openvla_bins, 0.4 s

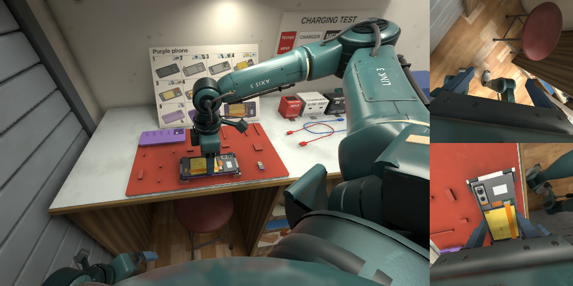R -18 53 513, 0 75 66, 15 65 -74, 63. L -220 368 490, 24 48 84, 72 -67 18, 110. Base. Head -37 42. Camera 1289, 0 -75 -67

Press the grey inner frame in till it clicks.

128 133 132 128 128 128 145 128 128 128 128 128 128 255 128 128 128 128 128
